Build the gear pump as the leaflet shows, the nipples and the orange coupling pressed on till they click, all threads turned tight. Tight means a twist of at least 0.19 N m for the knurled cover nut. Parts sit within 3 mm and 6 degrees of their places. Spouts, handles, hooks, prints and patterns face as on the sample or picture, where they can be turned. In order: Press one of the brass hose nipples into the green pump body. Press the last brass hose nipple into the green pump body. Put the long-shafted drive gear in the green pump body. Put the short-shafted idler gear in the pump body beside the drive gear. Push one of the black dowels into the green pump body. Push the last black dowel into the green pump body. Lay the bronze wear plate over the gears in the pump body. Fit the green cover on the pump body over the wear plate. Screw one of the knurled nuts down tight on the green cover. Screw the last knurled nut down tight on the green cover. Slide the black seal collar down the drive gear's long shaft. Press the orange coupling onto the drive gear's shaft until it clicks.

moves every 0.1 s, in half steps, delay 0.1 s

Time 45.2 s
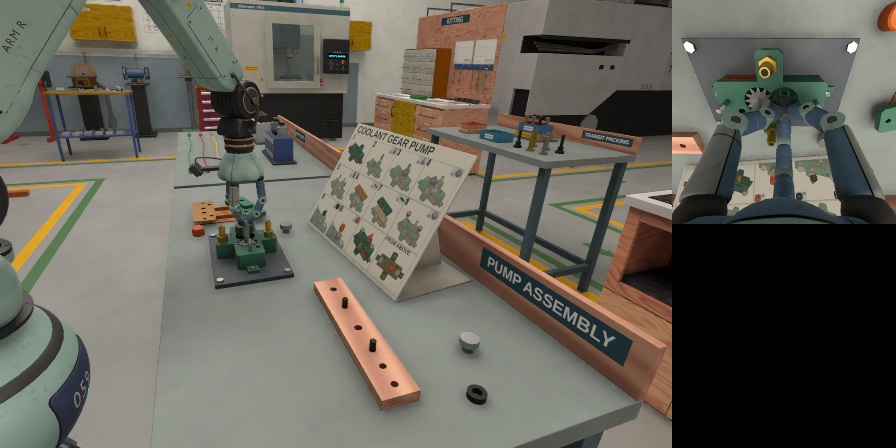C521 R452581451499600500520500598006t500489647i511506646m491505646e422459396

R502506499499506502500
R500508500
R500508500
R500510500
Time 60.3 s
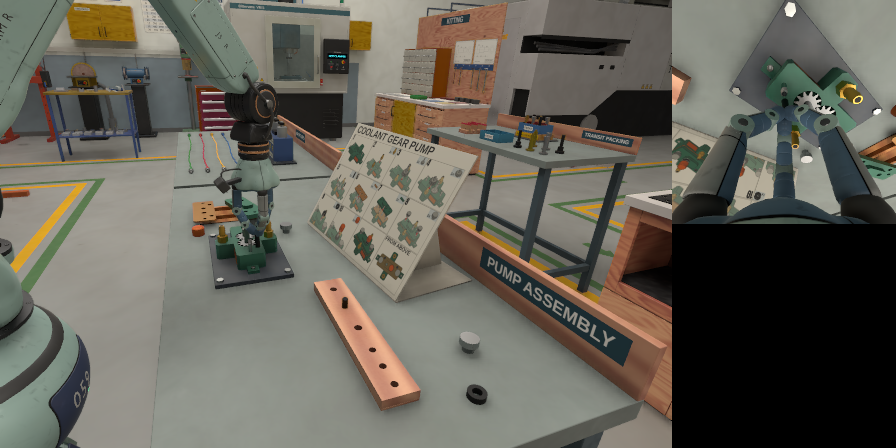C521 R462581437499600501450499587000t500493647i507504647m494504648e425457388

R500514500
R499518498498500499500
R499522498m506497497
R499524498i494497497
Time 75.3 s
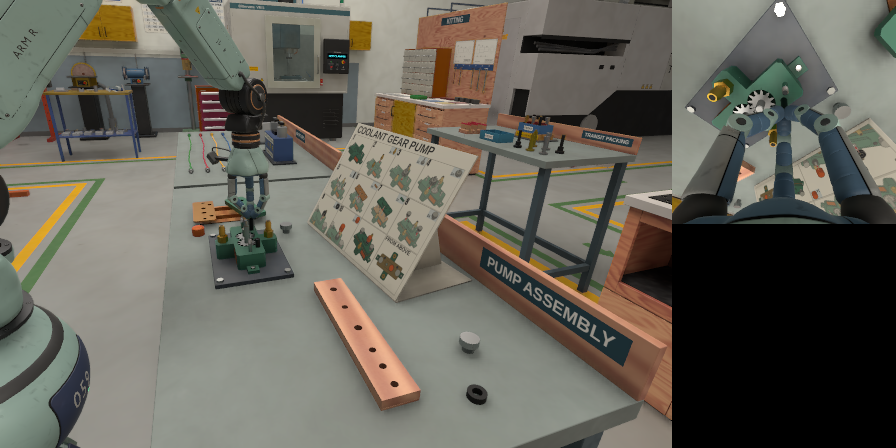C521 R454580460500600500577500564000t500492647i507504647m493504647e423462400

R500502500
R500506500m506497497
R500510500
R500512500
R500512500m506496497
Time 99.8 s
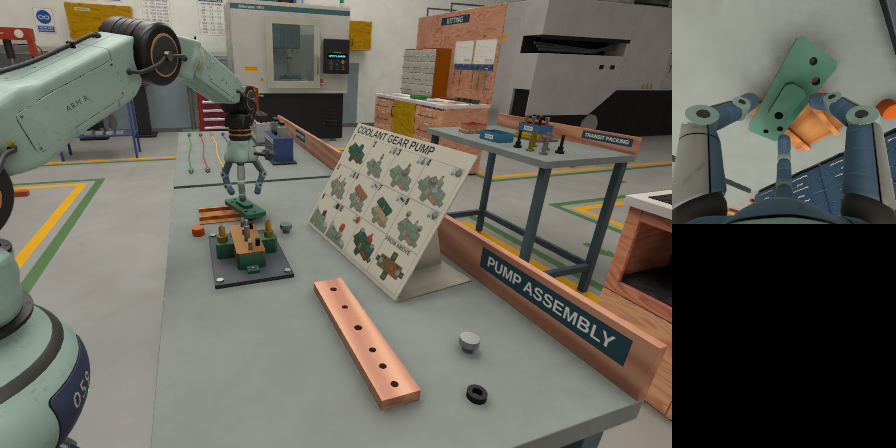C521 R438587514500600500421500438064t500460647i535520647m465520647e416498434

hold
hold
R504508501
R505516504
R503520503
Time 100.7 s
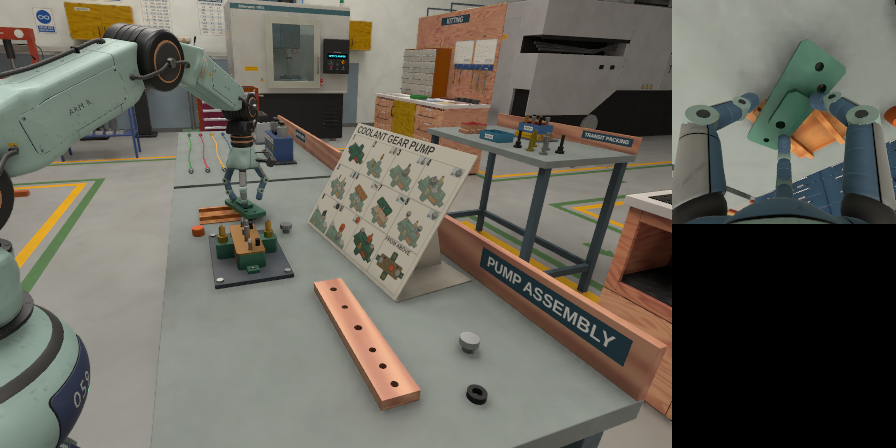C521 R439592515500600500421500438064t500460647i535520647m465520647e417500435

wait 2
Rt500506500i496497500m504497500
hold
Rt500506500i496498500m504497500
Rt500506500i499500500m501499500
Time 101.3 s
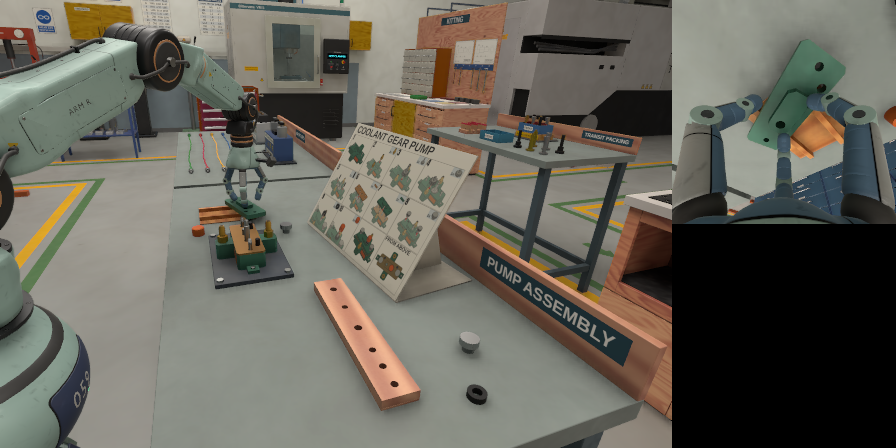C521 R439591515500600500421500438057t500464647i532518647m468518647e417500435

Rt500506500i500501500
Rt500506500
Rt500506500
Rt500506500
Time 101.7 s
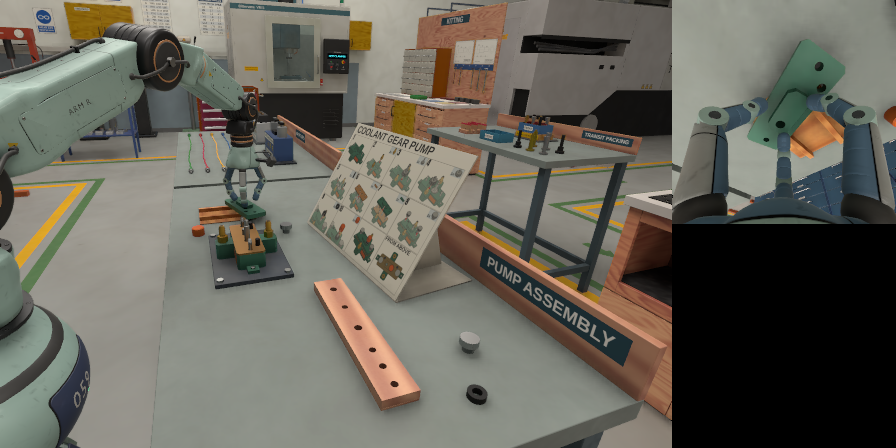C521 R439591515500600500421500438052t500472647i532519647m468518647e417500435

Rt500506500
Rt500506500
Rt500506500
Rt500506500
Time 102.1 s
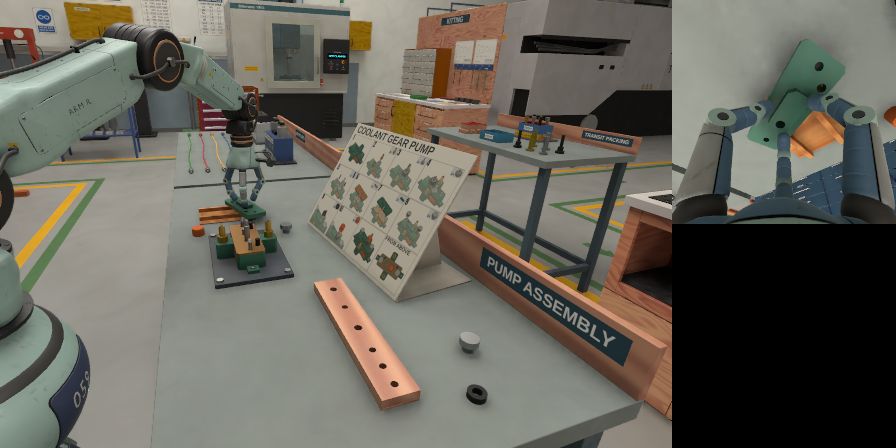C521 R439591515500600500421500438048t500479647i532519647m468518647e417500435

Rt500506500
Rt500506500
Rt500506500
Rt500506500
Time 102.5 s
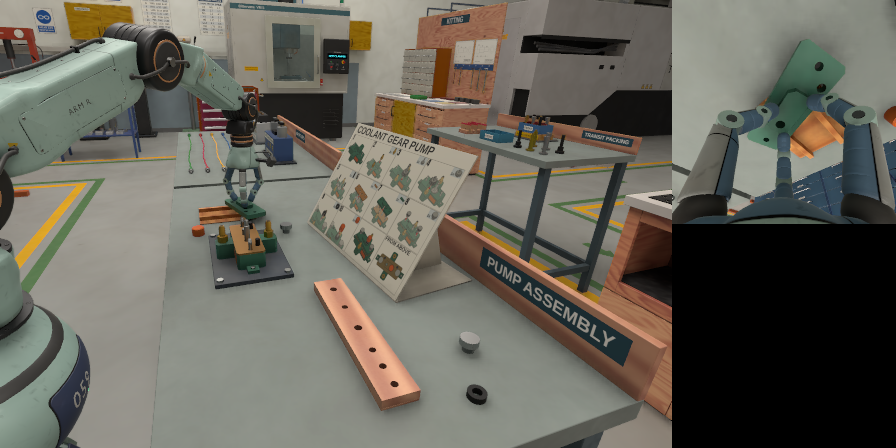C521 R439591515500600500421500438043t500486647i532519647m468518647e417500435

Rt500504498i495496499m506497499
Rt500507497i491494498m510495498
Rt500507496i489493497m511494497
Ri489494497m511494497
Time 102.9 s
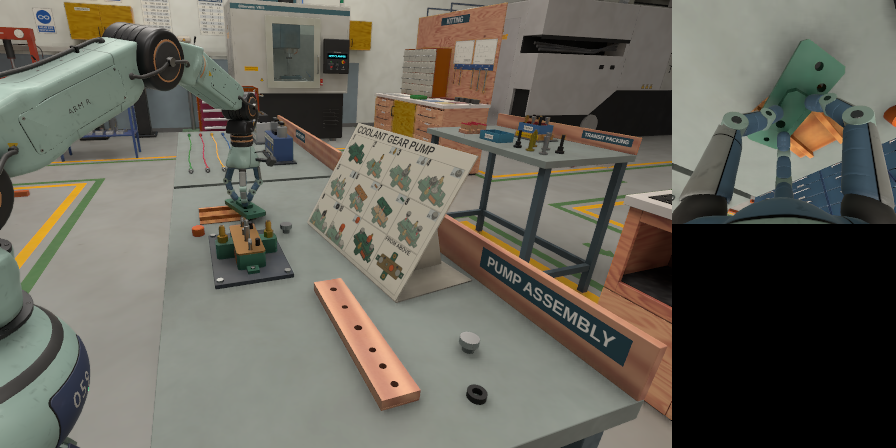C521 R439591515500600500421500438036t500491646i531517646m470517647e417500435

Rt500506497i488494497m512494497
Rt500507496i487493496m513493496
Rt500508496i486493496m514492496
Rt500509495i485492495m515492495
Rt500510495i483492495m516491494
Rt500511494i482491494m518491493
hold
Rt500512493i480490493m520489492
Rt500513493i479489492m521489492
Rt500514492i478489491m522488491
Rt500515491i477488490m523488490
hold
R499496502
R500482500
R501458498500502500500
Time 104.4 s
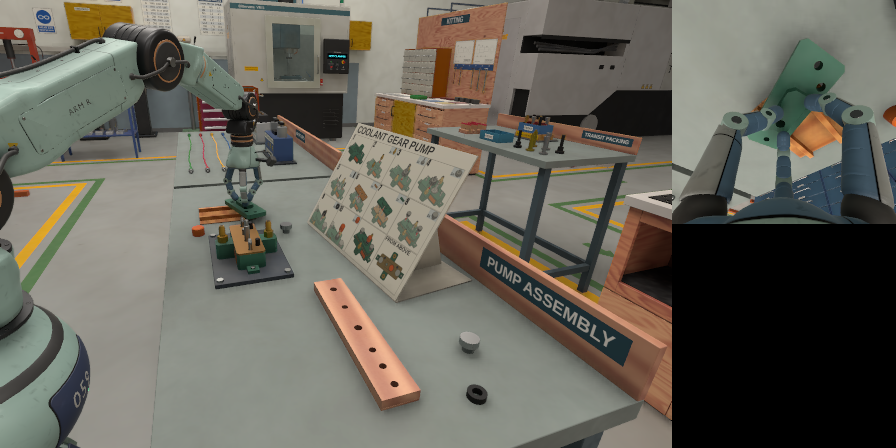C521 R439591515500600500421500438036t500491646i531517647m470517647e416499435

R501428496500506500500
R502414486500520500500
R505416470500540500500
R508432461500556500500
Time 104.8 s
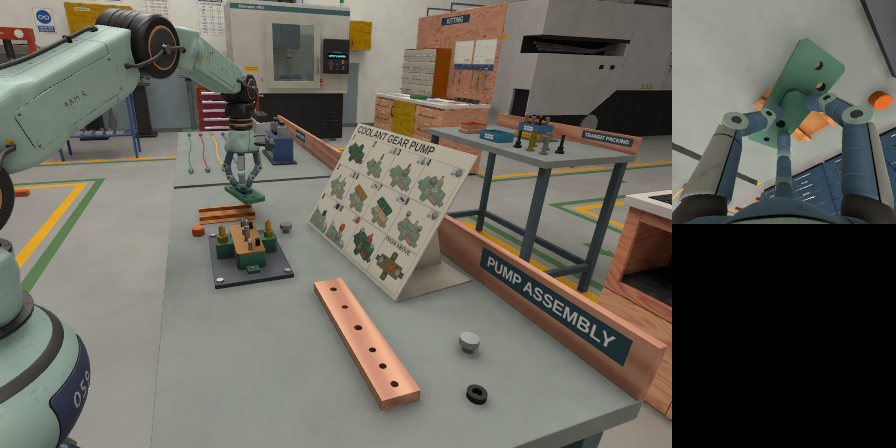C521 R439576513500600501415500448036t500491646i531517647m470517647e416489430

R509454457500564500500
R510472455498566499500
R509482457498564501500
R510488455499566502500
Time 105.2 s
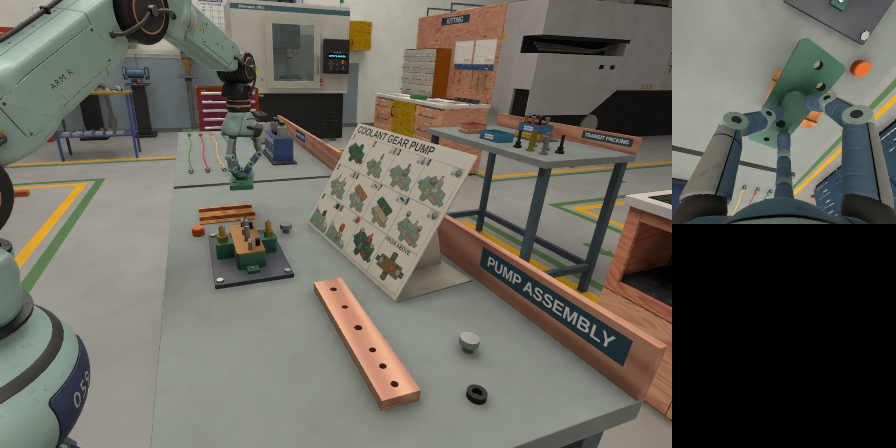C521 R441567503500600500400500492036t500491645i531517647m470517647e417479422

R510492455500564500500
R508494454498566499500
R507496456498564499500
R509496457500564500500
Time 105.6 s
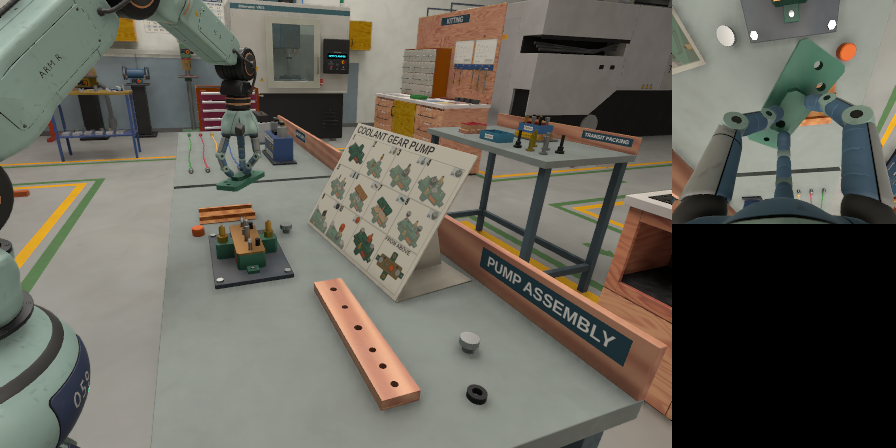C521 R443566495500600500406500535036t500491645i531517647m470517647e417473417

R510496455500566500500
R510496455500566500500
R510496455498566499500
R510494455499566502500
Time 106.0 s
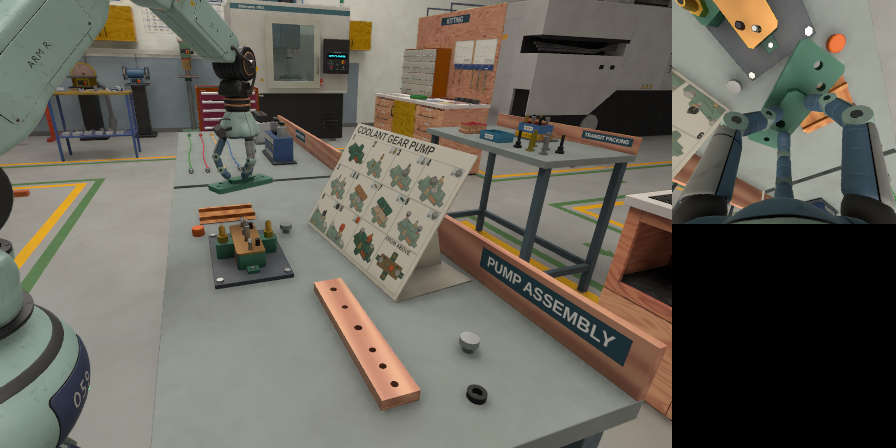C521 R445565484500600501438500579036t500491645i531517647m470517647e418465408

R508496454499566502500
R508496454498566499500
R509496457498564499500
R509496457500564500500
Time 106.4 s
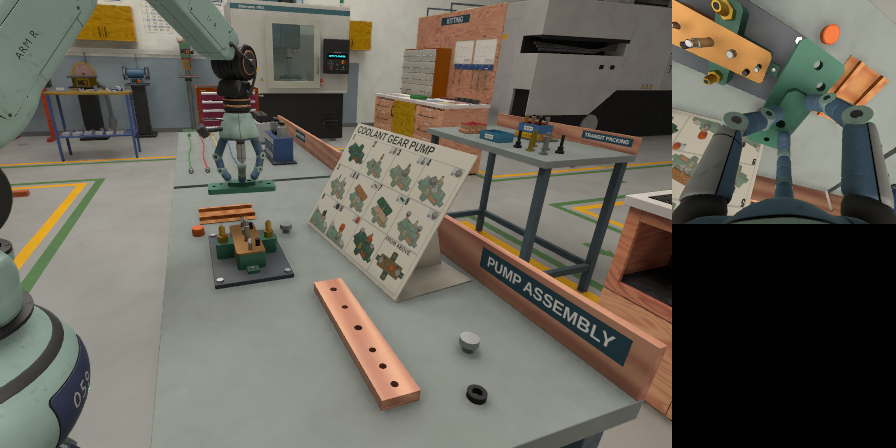C521 R447565474500600500484500599036t500491645i531517647m470517647e418461401

R509496457500564500500
R510494453498566499500
R508496454498566499500
R507496456500564500500
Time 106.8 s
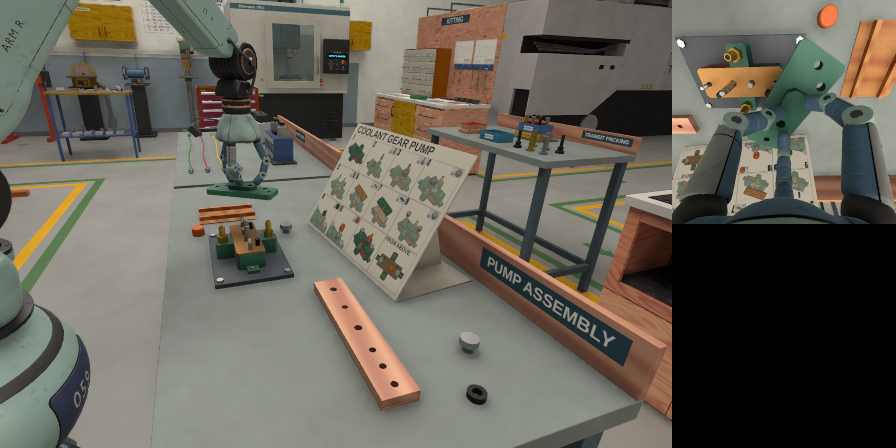C521 R448564465500600500526500597036t500491645i531517647m470517647e417457396

R509496457500564500500
R510496455500566500500
R510498455500566500500
R507502458498560499500
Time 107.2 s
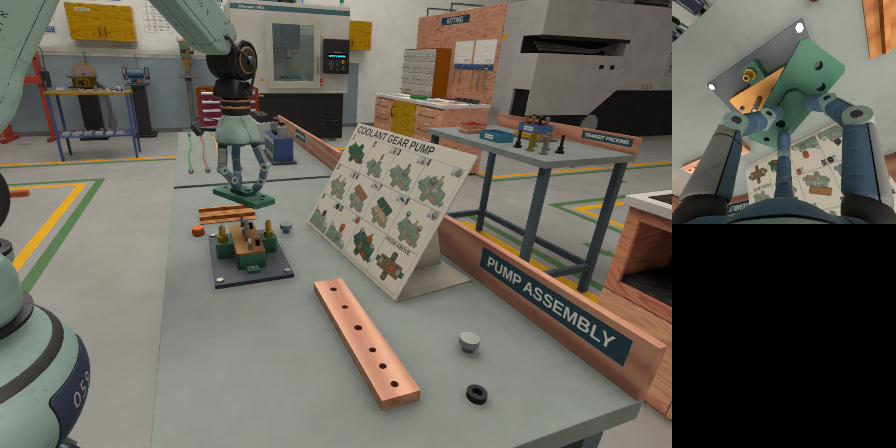C521 R451563455500600501573500568036t500491645i531517647m470517647e417453388

R508510461498556499500
R507516471500544500500
R503520482500526500500
R500516492500512500500
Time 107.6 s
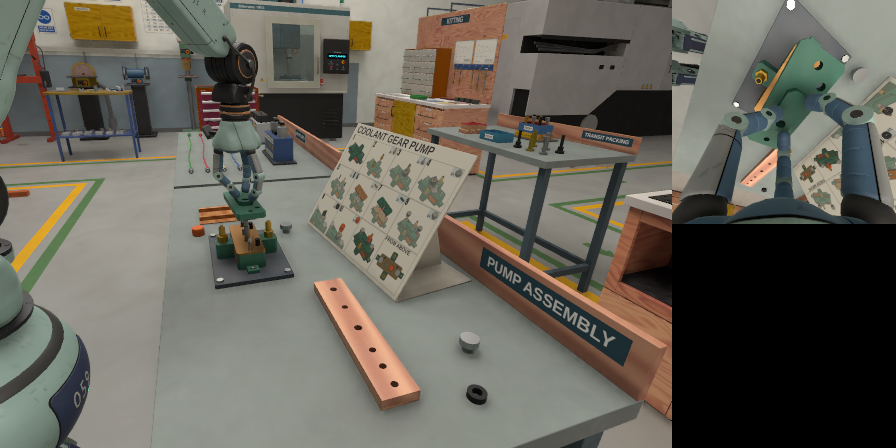C521 R452566447500600500593500537036t500491645i531517647m470517647e417452386

hold
hold
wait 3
R500500500
R502504501501500498500
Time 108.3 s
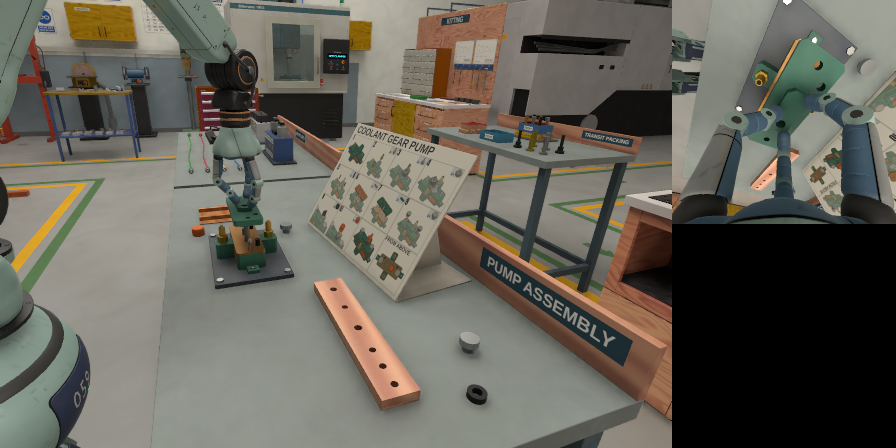C521 R452568447500600500594500534036t500491645i531517647m471517647e417452386

R502508501
R500508500501502498500
R500506500501502498500
R500506500
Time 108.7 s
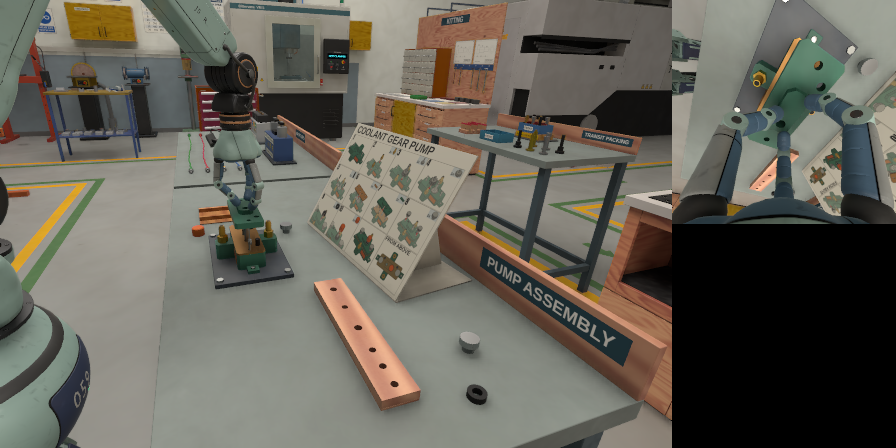C521 R452570447501600501594499534036t500491645i531517647m471517647e417453387

R500508500
R501508498
R501506498
R500506500
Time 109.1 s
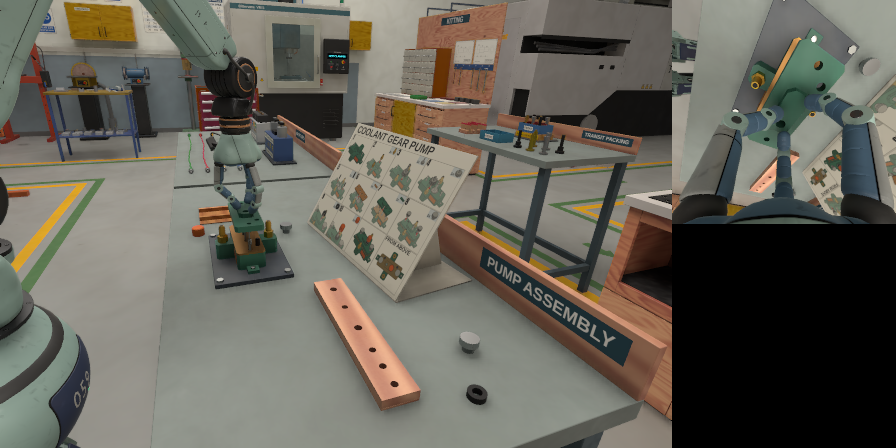C521 R452571447502600501594498533036t500491645i531517647m470517647e418453388

R500506500
hold
hold
hold
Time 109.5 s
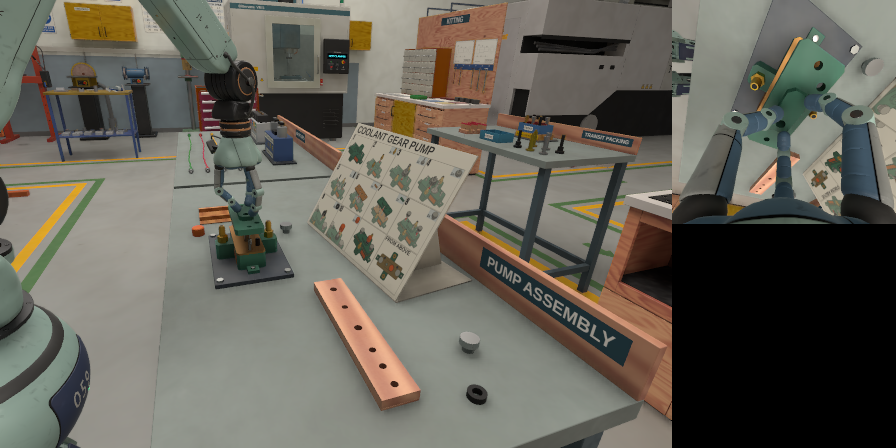C521 R452573446502600501594498533036t500491645i531517647m471517647e418454388

R498500499
R498502501501500498500
R499504502
R500508500
R501510498
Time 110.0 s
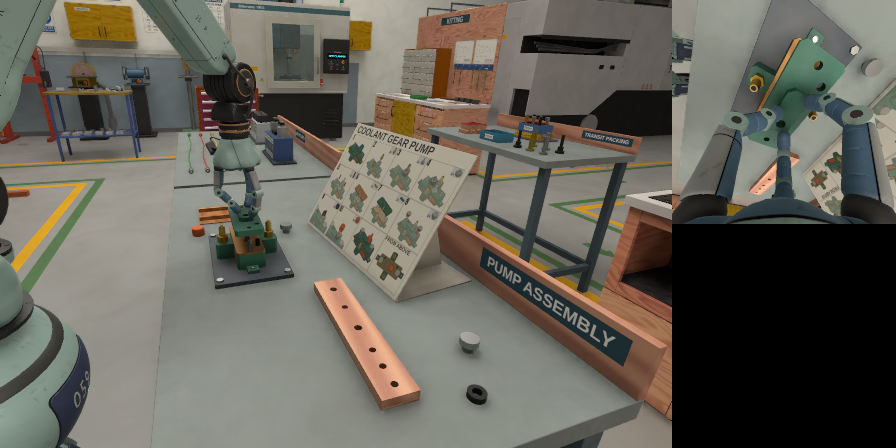C521 R452573447502600501594497533036t500491645i531517647m471517647e418454388

R500510500
R500508500
R500508500
R500510500
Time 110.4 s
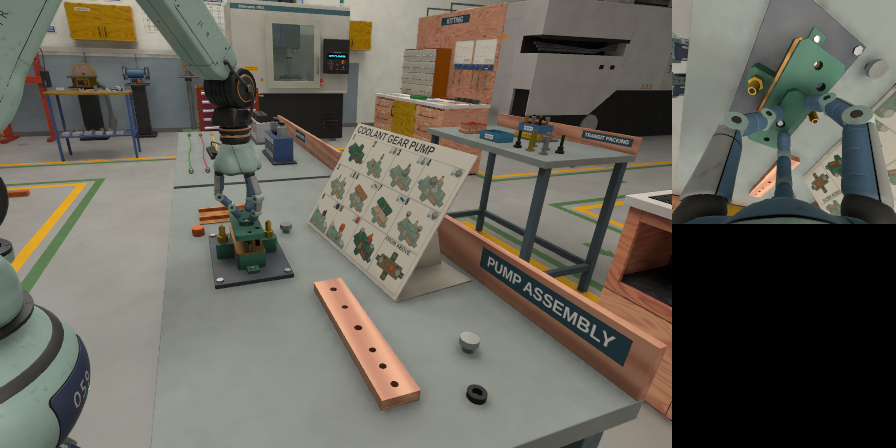C521 R452576447502600501594497533036t500491645i531517647m471517647e419455390

R498510499
R498510499
R500510500
R500510500
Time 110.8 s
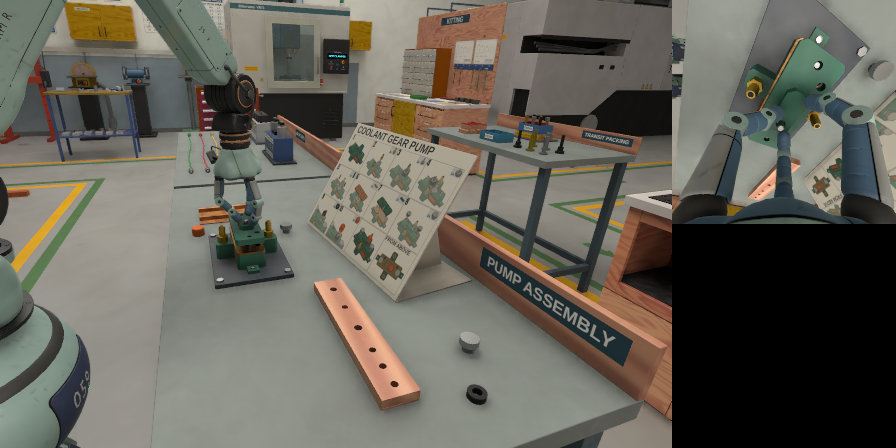C521 R452579447502600501594498533036t500491645i531517646m471517647e420456391

R500508500
R500512500
R500512500
R502514501
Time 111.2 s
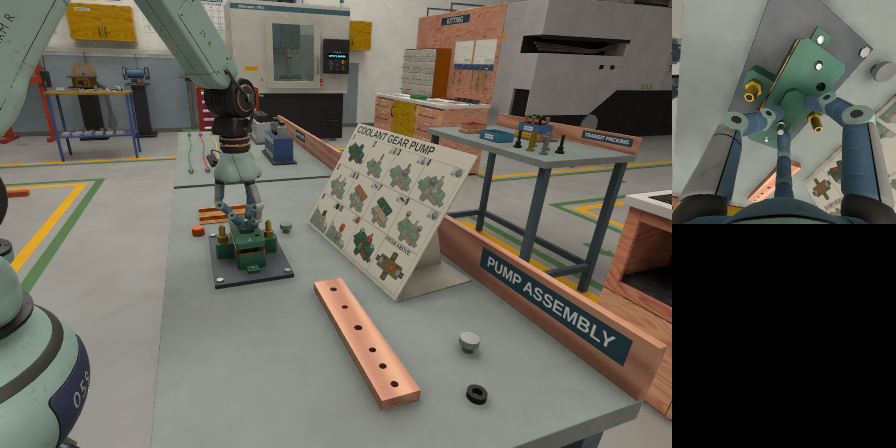C521 R452580447503600501594497534036t500490646i531516646m471517647e420456392

R502516501
R500514500
R500508500
hold
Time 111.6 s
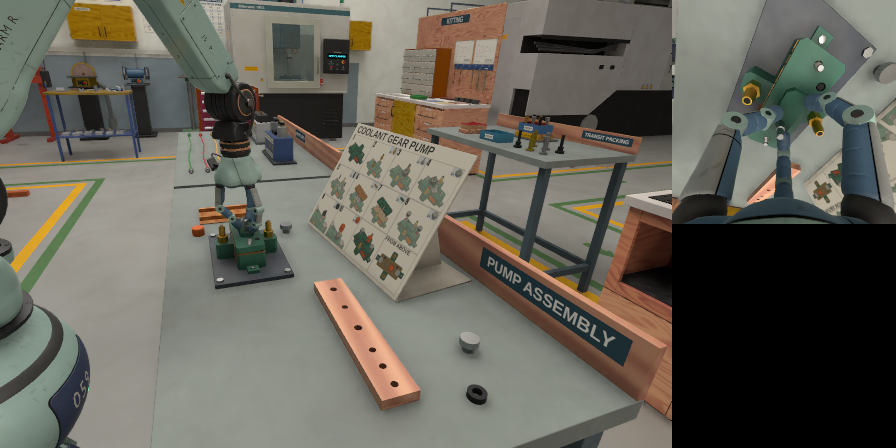C521 R452582447503600502594497534036t500490646i531516646m471516646e421457393

hold
Rt500512492i478489492m522488491
Rt500500497i484493496m515492495
Rt500485500i492497499m507497499
Rt500481501i495500500m504499500
Rt500481502i494500501
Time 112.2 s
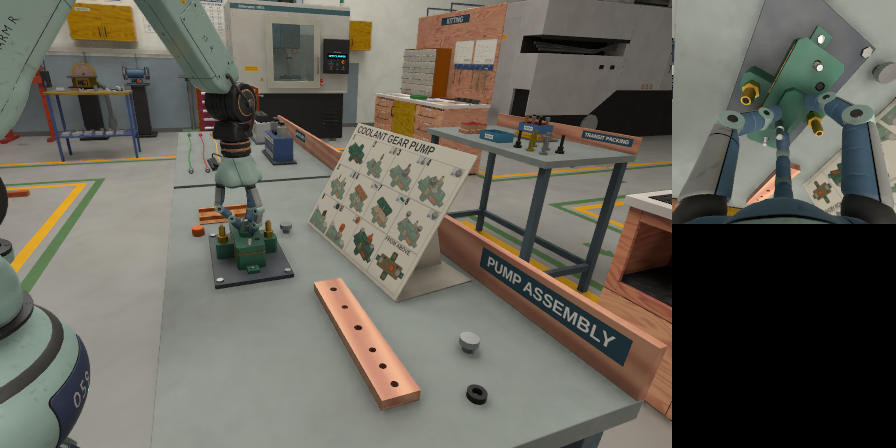C521 R452582447503600502594497533040t500483645i531515646m470515647e421457393

Rt500491501i493500501m505500500
Rm506499500
R499508498i492500500m507499499
R499512498t500499501i492500500m507498499
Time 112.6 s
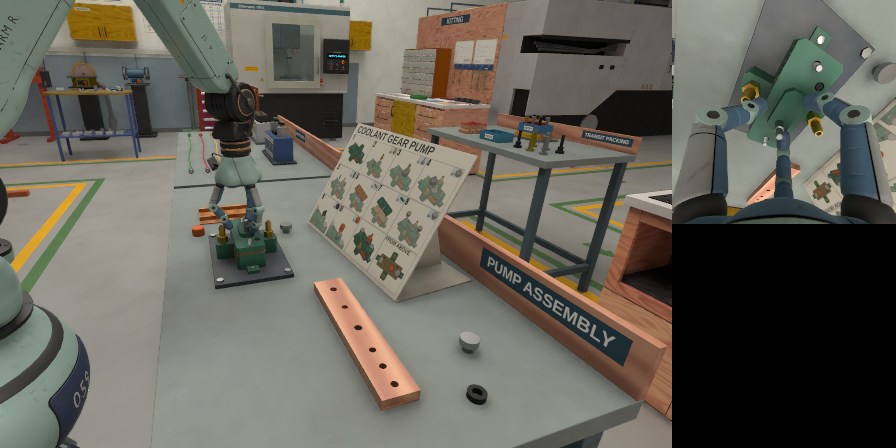C521 R452582447503600502594497534048t500471646i530515647m471516647e421457393

R499514498i491499499m507498498
R497514497i491498498m507497498
R497518497i490498498m508497498
R497520497t500498501i489498498
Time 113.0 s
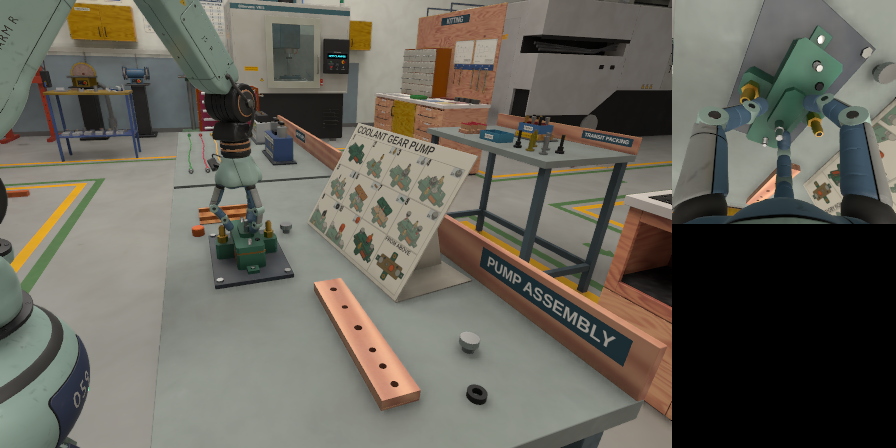C521 R452582447503600502594496533047t500471646i529516647m471517647e421457393

Rm509497498
Rt500497501i488498498m510496498
hold
Ri487498497m511496498
R497518495t500495500m510496498
R499508498496500505500m511496498
R502494499t500495500
R504464501496500505500t500495501i487497497m511496498
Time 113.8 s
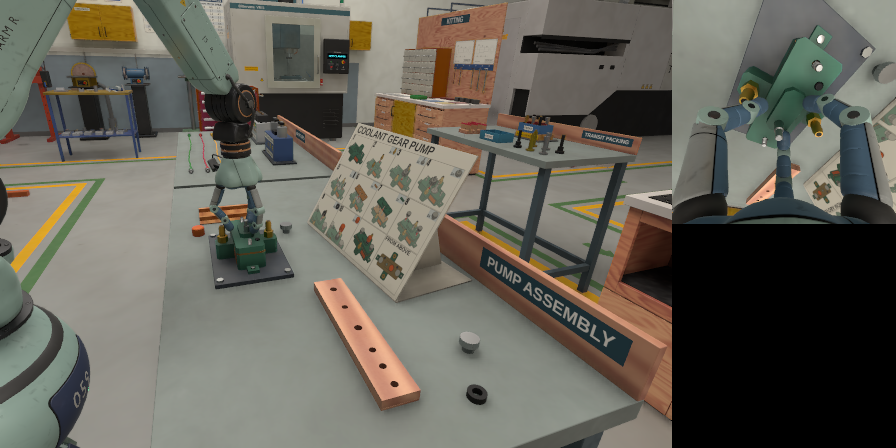C521 R453582447502600501594498534047t500469646i527518647m472516647e421457393

R505436506499496504500t500498500i490495497
R517436528499476502500t500502500i504499501m498500500
R529452555499454502500i509501502m493502501
R539480577499438502500i509502502m492503501
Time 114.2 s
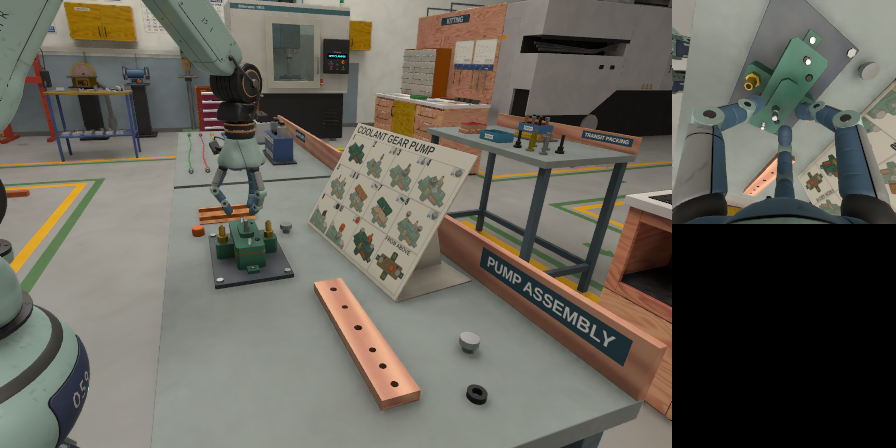C521 R455571451500600501590500545037t500467647i519514645m480513645e420456392

R544500589500428500500i506501501
R543512591500424500500
R542518588500424500500
R539538577502434499500
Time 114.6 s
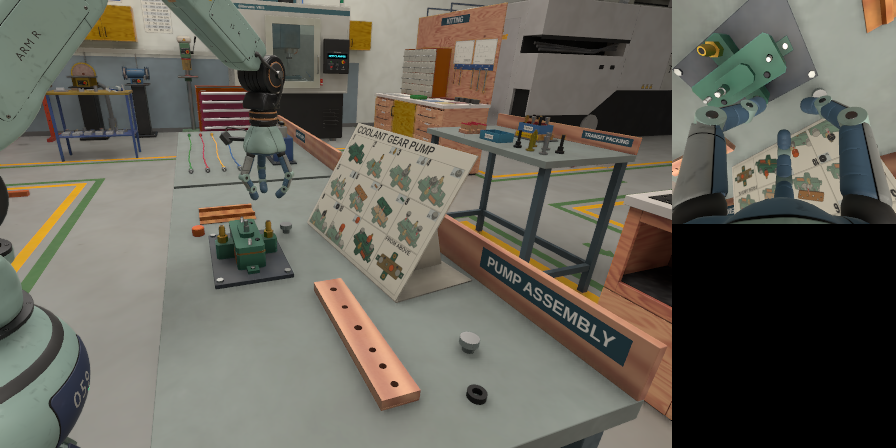C521 R465571470499600499554501584046t500469647i526515646m474515646e427468406

R533560564502446499500
R521572542502464499500
R510574522502482499500
R504554507
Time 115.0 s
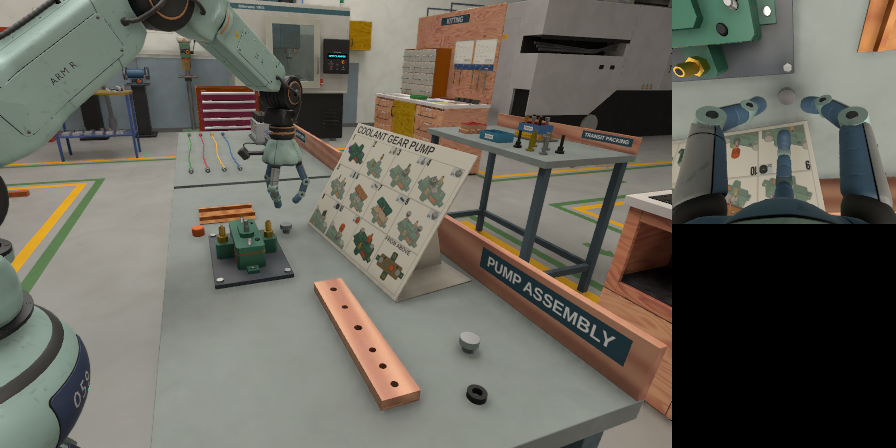C521 R471584482500600500522500598046t500469647i527515646m473515646e432481416

R502534501
R501516498500500500500
hold
hold
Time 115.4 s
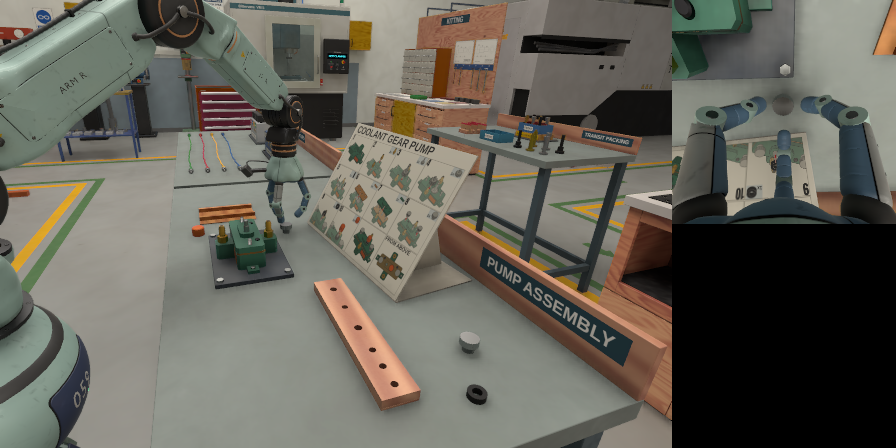C521 R471590482500600500521500598046t500469647i527515646m473515646e433484417

hold
hold
R500512500
R501526498
R501532498
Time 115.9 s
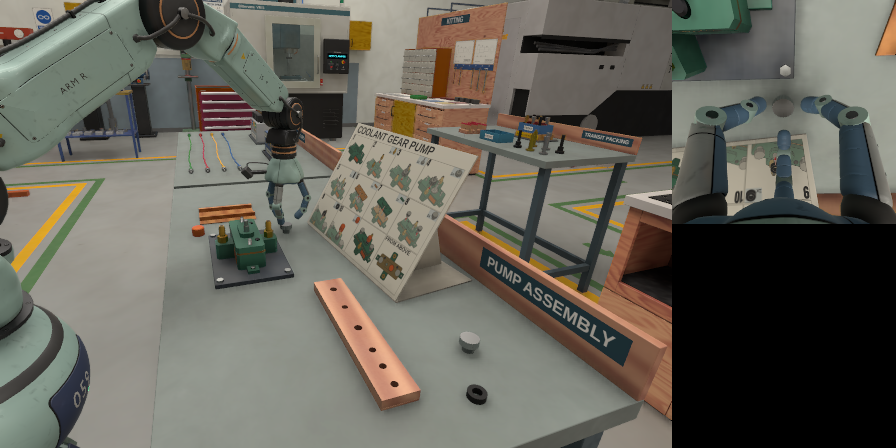C521 R471592482500600500521500598046t500469647i527515646m473515646e433484417

R500528500
R500516500
R500506500
hold
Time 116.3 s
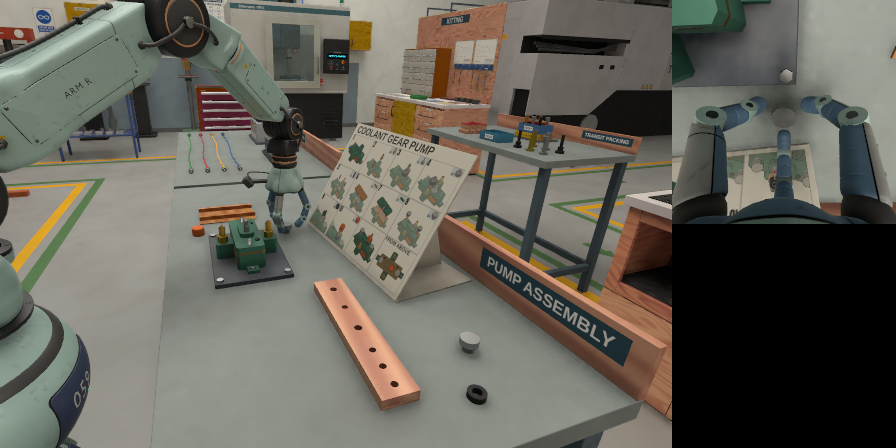C521 R471597482500600500521500598046t500469647i527515646m473515646e434487419

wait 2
Rt500505500i496498500m503498500
hold
Rt500505500i496498500
Rt500505500i496498500m503498500
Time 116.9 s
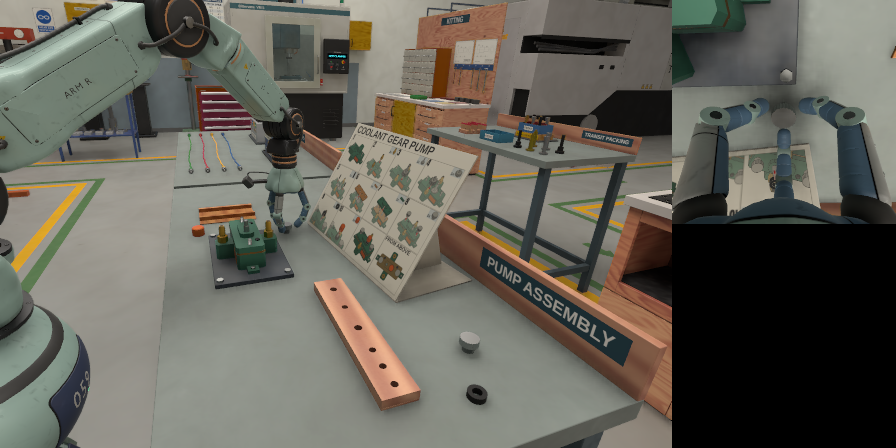C521 R471597482500600500521500598039t500473647i524514646m476514646e434487419

Rt500505500i496498500m503498500
Rt500505500i496498500m503498500
Rt500505500i496498500m503498500
Rt500505500i496498500m503498500
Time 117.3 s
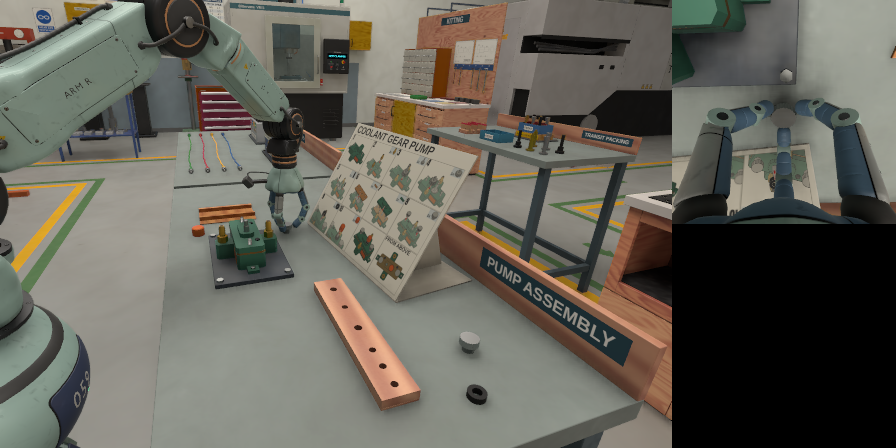C521 R471597482500600500521500598030t500478647i520511646m479512646e434487419

Rt500505500i496498500m503498500
Rt500501499i499499499m501500500
Rt500505497i493495496m507496497
Rt500510495i487492493m513492494
Rt500513494i484490491m516491492
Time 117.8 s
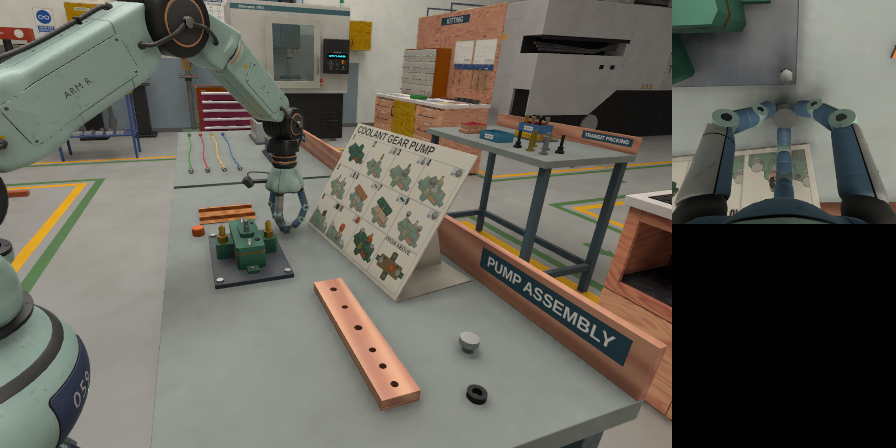C521 R471597482500600500521500598026t500481646i518510646m480511646e434487419

hold
hold
hold
R500486500
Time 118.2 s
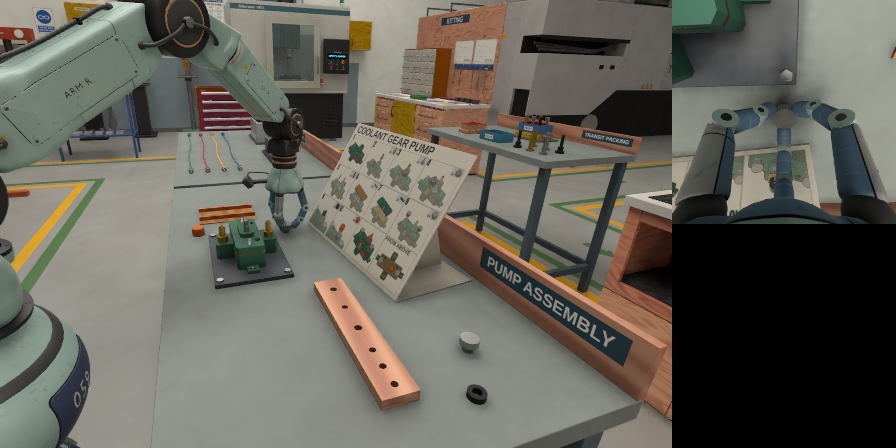C521 R471597482500600500521500598024t500482646i517510646m481511646e434487419

R500468500
R499440498500494500500
R494420494500482500500
R485418487500454500500
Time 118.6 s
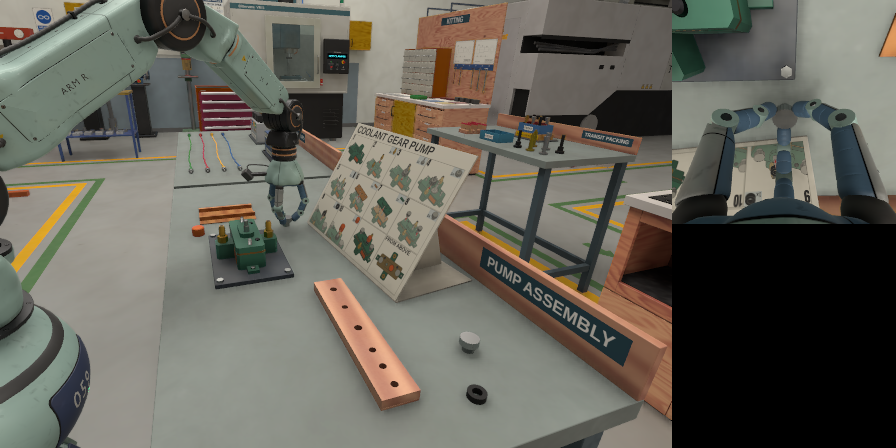C521 R471590482500600500519500598024t500482646i517510646m481511646e433483417

R479432481500428500500
R475452478500416500500
R475468478500414500500
R475482478500412500500
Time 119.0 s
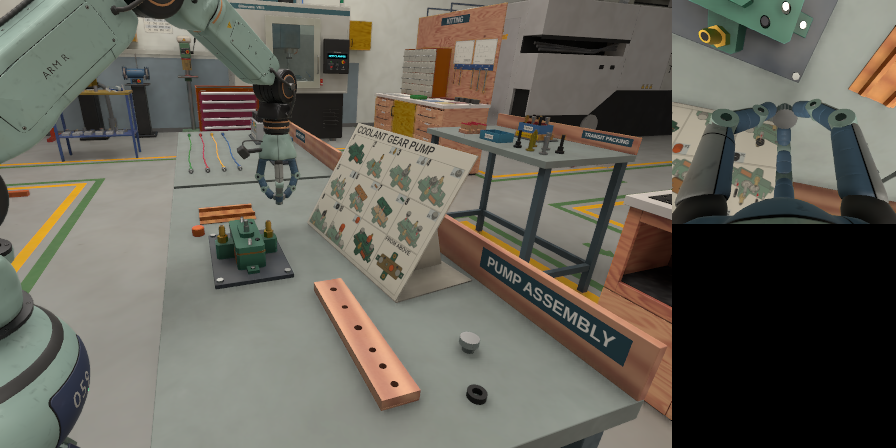C521 R467575478500600501473499596024t500482646i517510646m481511646e428473410

R475488478500412500500i484492492m515491492
R475490478500412500500
R473492477498412501500
R473496477498412501500
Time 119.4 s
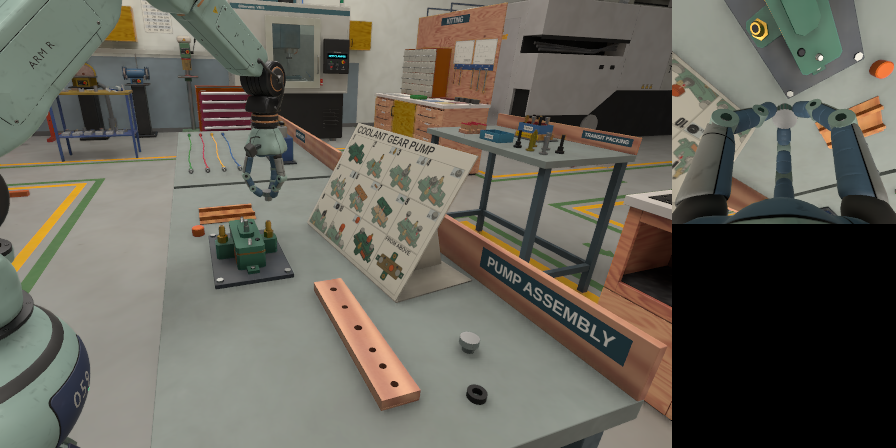C521 R461572473500600501420500560024t500482646i517510646m481511646e425467406

R475498478500412500500
R475500478500412500500
R473500477500414500500
R473502477499412502500
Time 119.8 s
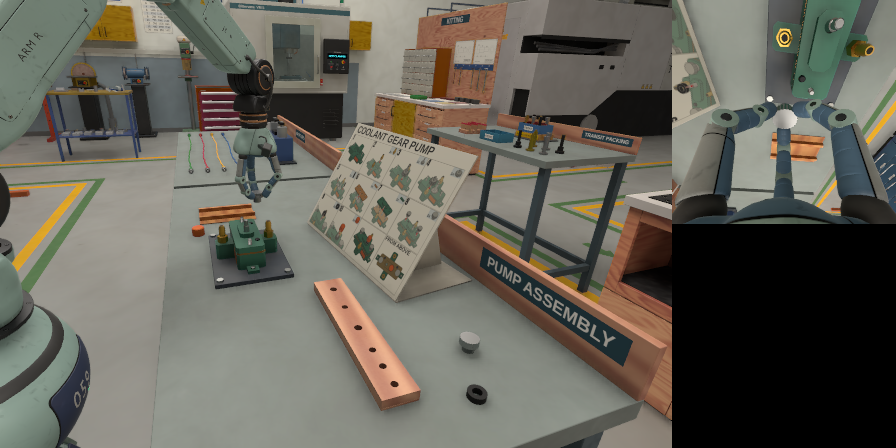C521 R455572468500600500400500490024t500482646i517510646m481511646e422462401

R475504478499412502500
R477510480500420500500
R481516482500428500500
R487518488500450500500
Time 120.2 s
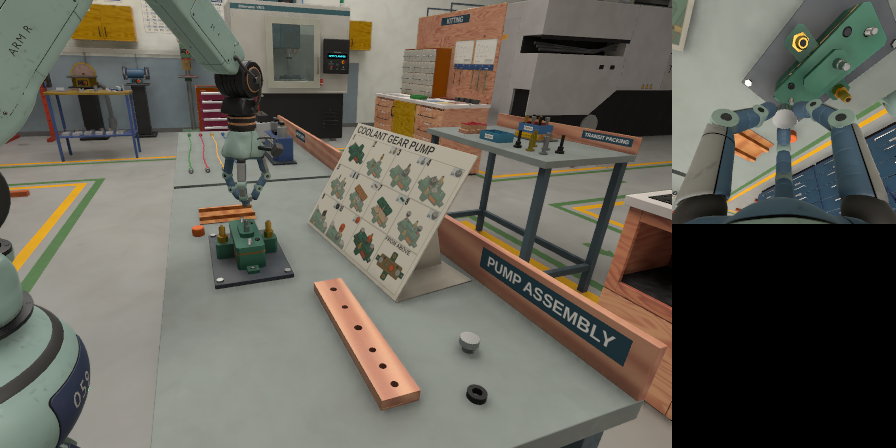C521 R450573463500600500425500434024t500482646i517510646m481511646e420460399

R492520493500472500500
hold
R498504499500498500500
R500500500
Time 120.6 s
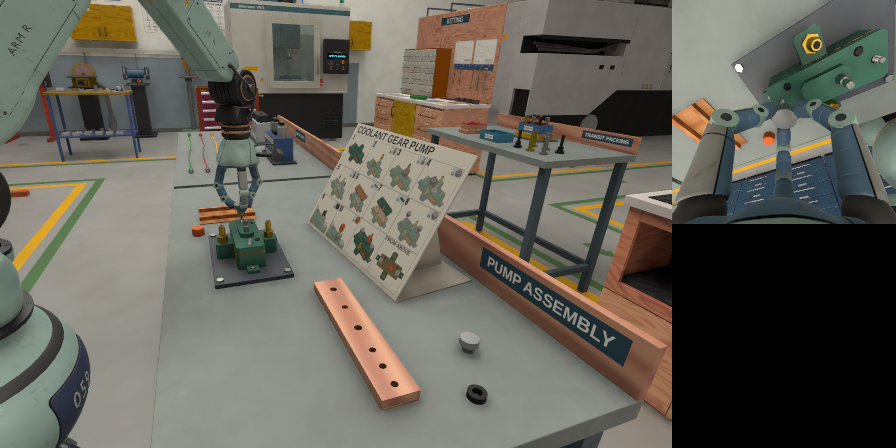C521 R448576462500600500439500421024t500482646i517510646m481511646e420460399

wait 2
R500500500
R499504502
R499508504
R499508504
